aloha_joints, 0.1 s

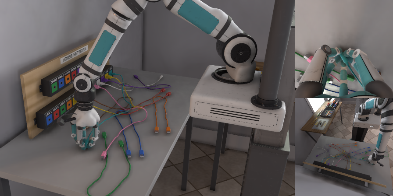R joints -21 49 102 7 28 99, 551 202 16, 0 6 -100, 9 -99 -6, 17, tips 0 -21 146, 12 -3 146, 8 11 147, -9 11 146, -13 -3 147. Torso joints 731. Base. Camera -9 1155 707, 29 -86 -41, -94 -33 3
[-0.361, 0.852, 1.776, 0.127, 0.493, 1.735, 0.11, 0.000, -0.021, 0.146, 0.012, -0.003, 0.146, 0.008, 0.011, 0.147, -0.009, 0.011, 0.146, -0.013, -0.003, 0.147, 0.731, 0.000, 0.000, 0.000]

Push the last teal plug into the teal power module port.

[-0.304, 0.847, 1.797, 0.377, 0.489, 1.457, 0.01, 0.000, -0.020, 0.146, 0.009, -0.003, 0.145, 0.007, 0.009, 0.146, -0.007, 0.010, 0.146, -0.010, -0.003, 0.146, 0.731, 0.000, 0.000, 0.000]
